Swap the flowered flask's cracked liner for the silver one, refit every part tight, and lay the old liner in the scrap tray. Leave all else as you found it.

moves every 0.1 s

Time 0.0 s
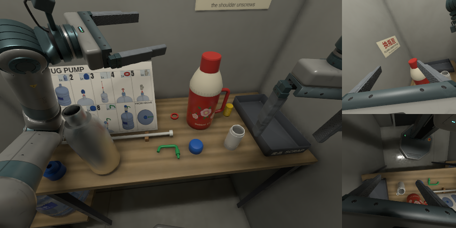C545 R570572303500600500401500511128e634480253 L488531357579507560555534424128e394599327

R500499499 L500499499
R500498499 L500498499
R500494499e500495502 L500494499e500496500
R500489499e499489502 L500488498e500491499
R500482499e499482502 L499482498e500484499
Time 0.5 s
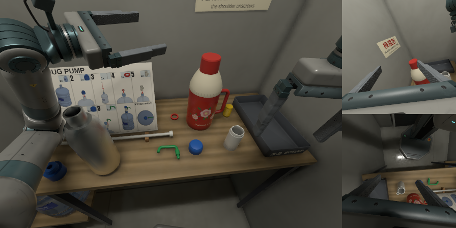C545 R570571303500600500401500511128e634481253 L488531357579507560555534424128e394600327

R499476498e499477502 L499475498e500478500
R499470498e499474501 L499470499e501472501
R499465499e500471500 L500465499e501467503
R500465499e500470500 L500465499e501467503
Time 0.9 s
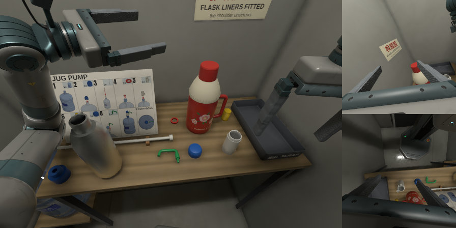C545 R569570303500600500401500511128e634481253 L487530357579507561555534424128e394599328

R500467499e500470501 L500467498e501469501
R500469499e500470502 L500469498e501471500
R500470499e500470502 L500469498e501472499
R500469499e499470502 L500469499e500471499
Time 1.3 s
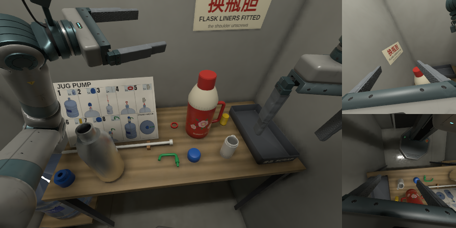C545 R570570303500600500401500511128e634481253 L487529357579507561555534424128e394599328

R500469499e499470502 L500468499e500471500
R500470499e499471502 L500470499e500472499
R500471499e500471503 L500471498e500473499
R500471499e500471503 L500471498e500473499
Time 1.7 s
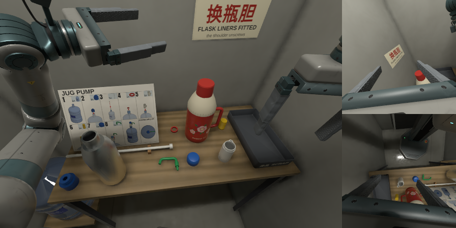C545 R570570303500600500401500511128e634481252 L488529357579507560555534424128e394599328

R499470498e500471502 L500470498e501472499
R499469498e499470502 L499469499e501471500
R499469498e499470502 L499469499e501471500
R500469499e499470502 L499469499e501472500
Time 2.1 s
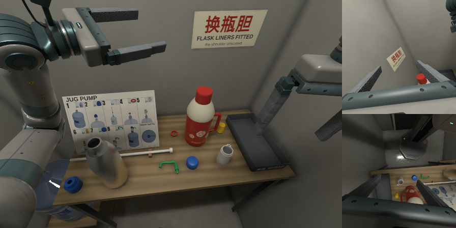C545 R569570303500600500401500511128e634481252 L487529357579507561555534424128e394599328

R500471499e500471502 L500470498e501473499
R500471499e500471502 L500470498e500473499
R500471499e500471503 L500471498e500473499
R500470499e500471502 L500469499e500472499
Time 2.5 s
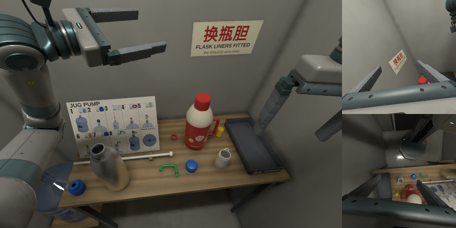C545 R570570303500600500401500511128e634481252 L488529357579507560555534424128e394599328

R500469499e500471502 L500469499e500472500
R500471498e500471503 L500471499e500473499
R499475498e500471505 L500475498e500478496
R499481498e500477505 L500481498e500484496
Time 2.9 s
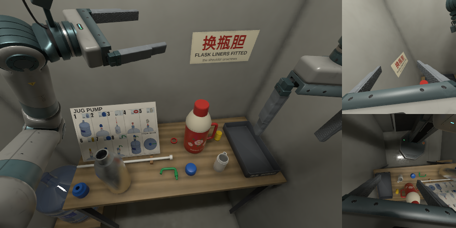C545 R570571303500600500401500511128e634481253 L488530357579507560555534424128e394599328

Re499485504 L499488498
R500494499
hold
hold
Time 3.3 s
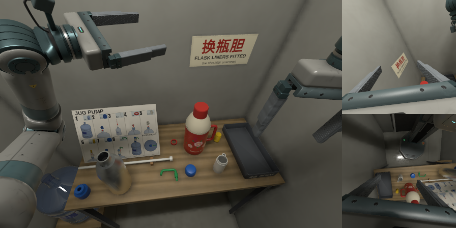C545 R570572303500600500401500511128e634480253 L487531357579507560555534424128e394599327

hold
hold
B500502499
B498509493
B495522482
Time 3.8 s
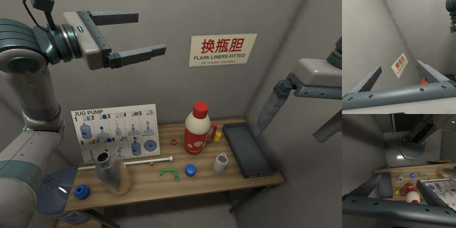C545 R569572303500600500401500511128e634480254 L487531357579508561555534424128e393599326

B493537471
B491549462
B489557456
B488562452
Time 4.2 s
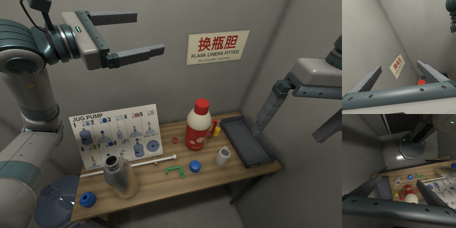C545 R569571303500600500401500511128e636479256 L487531357579507561555534424128e394599325

B489562451
B490559453
B491551459
B492541467
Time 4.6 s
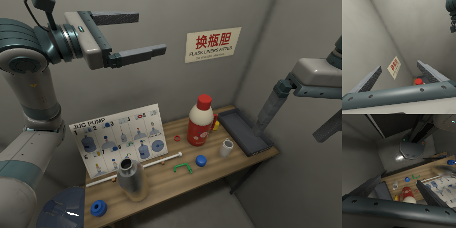C545 R570571303500600500401500512128e637480255 L488531357579507560555534424128e396599326

B495528477
B497515488
hold
hold
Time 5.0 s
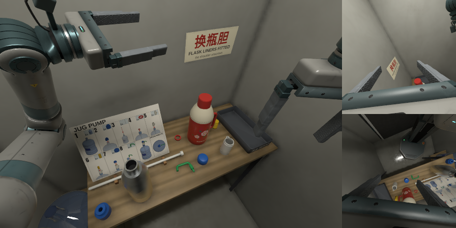C545 R570571303500600500401500511128e636480253 L488531357579507560555534424128e395599327

hold
hold
hold
hold
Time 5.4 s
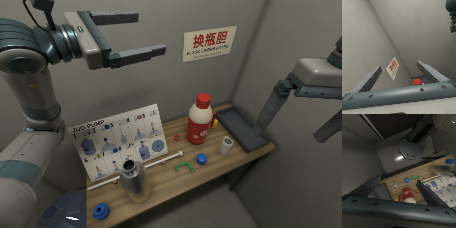C545 R569571303500600500401500511128e634480253 L487531357579507561555534424128e394599327

hold
hold
L502499499
hold
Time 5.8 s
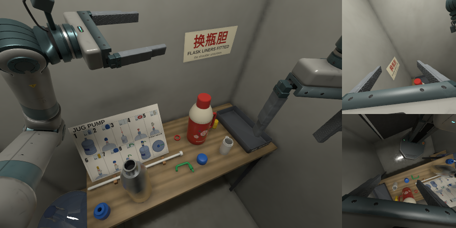C545 R570572303500600500401500511128e634480253 L487531357579507560555534424128e394599327

hold
hold
hold
R500499499
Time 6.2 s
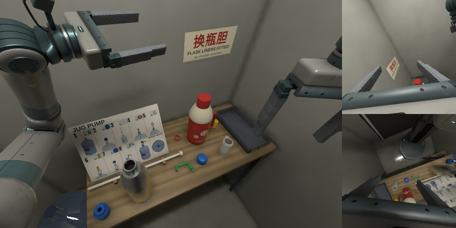C545 R570571303500600500401500511128e634480253 L488531357579507561555534424128e394599327

R503499500501502500500
R507499502502505500500
R512499504503509501500
R517499506505513501500
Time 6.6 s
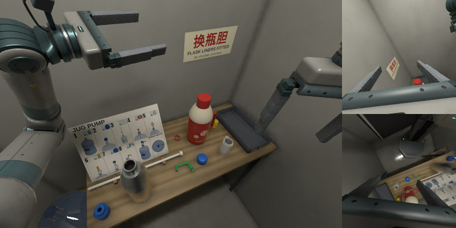C545 R572571304500600502401499517128e635481251 L488531357579507560555534424128e394599327

R523500508506517502500
R528500509507522503500
R533501510508525504500
R537503511509529505500
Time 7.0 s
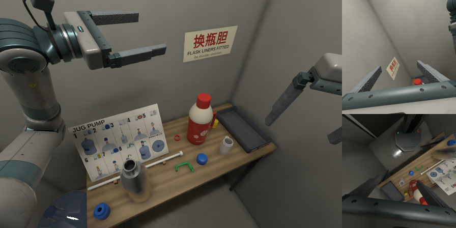C545 R580572307497600509408494539128e641485244 L488531357579507560555534424128e394599327

R540505512510532506500e529531469
R542507512510535507500
R543510512510537509500
R544513512510538511500
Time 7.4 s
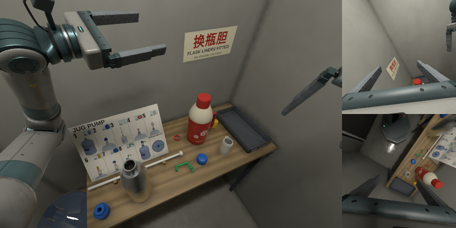C545 R593574311495598521429481568128e650496234 L487531357579507560555534424128e394599327

R542517512510540513500
R539522512509540514500
R535526513508541516500
R529529515508540518500e524566480
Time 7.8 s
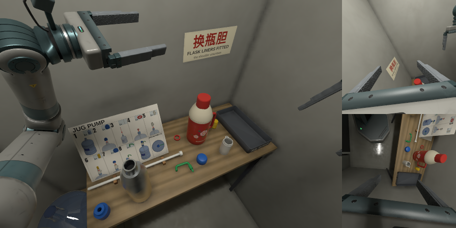C545 R605581316491594533468465588128e660514225 L487531357579507560555534424128e394599327

R522532517507539520500e521569486
R514535519507538521500e517571493
R505537521506536522500e514573500
R496537524505534523500e511575508
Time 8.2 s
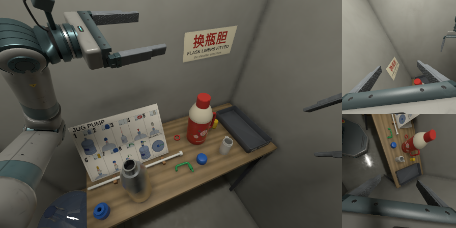C545 R610592322485588545513457589128e666536221 L487531357579507560555534424128e394599327

R488536527504531524500e507573514
R480534529503529525500e503572521
R472532530502527525500e499572527
R464528531502524524500e496568533
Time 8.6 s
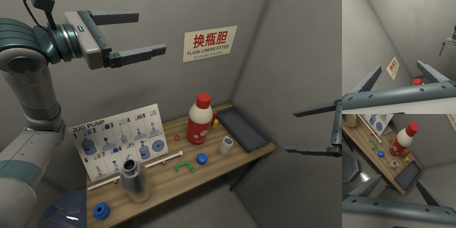C545 R605603331478582553551463578128e668558225 L488531357579507560555534424128e394599327

R458523532502521523500e491565540
R453519532502518522500e489559541
R450515531501516521500e487552543
R448511529501513520500e485545543
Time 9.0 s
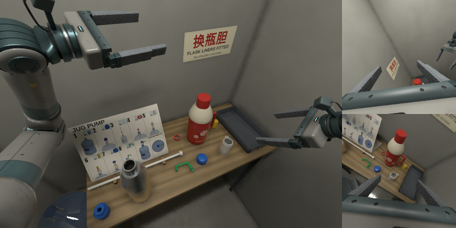C545 R591609341471575559572477565128e665576237 L487531357579507561555534424128e394599327

R448507526500511518500e485538543
R450504523500509517500e484532541
R453501520500508515500e484526539
R457500517500506513500e485522534
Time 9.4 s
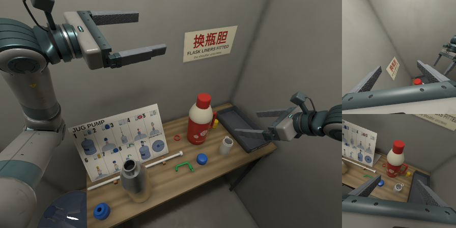C545 R576611349464569562581491557128e661587249 L487531357579507561555534424128e394599327

R462499514500505511500e486518530
R468498510501504509500e487514525
R475497507501503507500e489511520
R481497504500502505500e493508515
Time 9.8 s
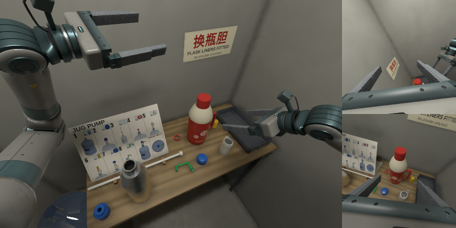C545 R567611352460565564584498554128e657592257 L488531357579507561555534424128e394599327

R489498503500501503500
R494499501
hold
hold
hold
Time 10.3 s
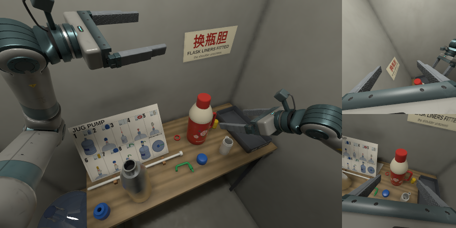C545 R565611353459565564585500553128e656593260 L487531357579507561555534424128e394599327

hold
hold
R499498498
hold
R499498497
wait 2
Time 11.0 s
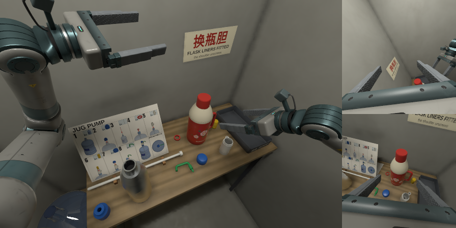C545 R565610353459565564585500553128e656593260 L487531357579507560555534424128e394599327

R499499499
hold
R499499500500500500497 L500500499
R495498506 L503508502499502501500
R490498514500500500492 L508518506497503502500
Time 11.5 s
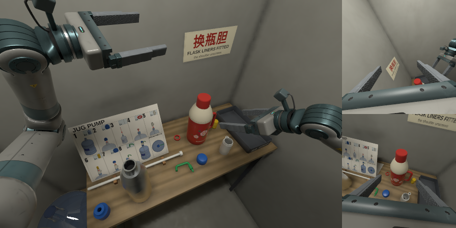C545 R564610354459565564585500553117e655593260 L488532357580508560554534423128e394599327

R482497526 L515534512495506504500
R475496538500500500493 L521547517493508505500
R470495546 L525556521491510506500
R466494550500500500493 L527561523490511507500
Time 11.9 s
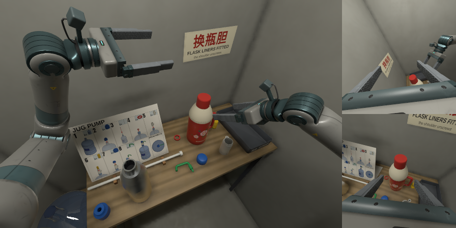C545 R557610365459565564584500553103e648598272 L495546363584516552546530417128e396606324

R465494550 L528562523490512507500
R467494549500500499497 L528563522490512507500
R472495541 L528563521491512507500
R478496532 L528563521491511507500
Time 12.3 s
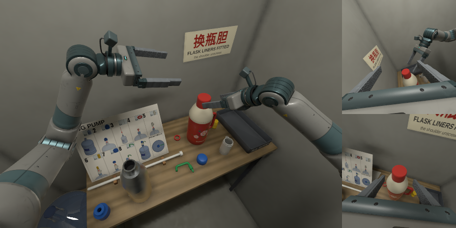C545 R548608380459566564584500554100e637600288 L504565370588528538532524409128e399613320

R486497519 L528563522491511507500e520514499
L528562522490511507500e523511502
R498498503 L529562522490511507500e525509505
Re500498501 L528562522490511508500e526505507
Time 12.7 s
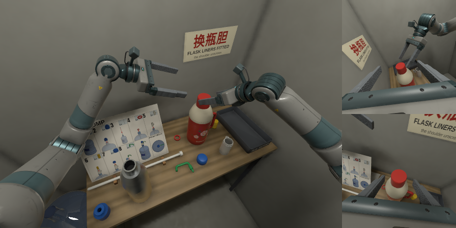C545 R545608383460566564584500554100e632601293 L512585377590537524519516403128e405618320

L528562522490511508500e528503510
L527562522491511508500e531500512
L527561521491511507500
L526559521491511507500
